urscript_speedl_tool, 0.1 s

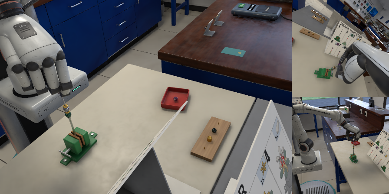R -240 375 519, 3 100 -3, 65 -4 -76, 0, tips 24 51 155, 26 80 157, 9 62 94, -14 59 84, -31 58 76. Camera 579, -5 61 79, 100 8 0

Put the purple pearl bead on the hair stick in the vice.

speedl(in_tool([0.003, 0.002, 0.013, 0.00, 0.00, 0.00]), a=5)
rq_move(255)
set_thumb([0.000, 0.000, 0.000])
set_index([0.000, 0.000, 0.000])
set_middle([0.000, 0.000, 0.000])
set_ring([0.000, 0.000, 0.000])
set_little([0.000, 0.000, 0.000])
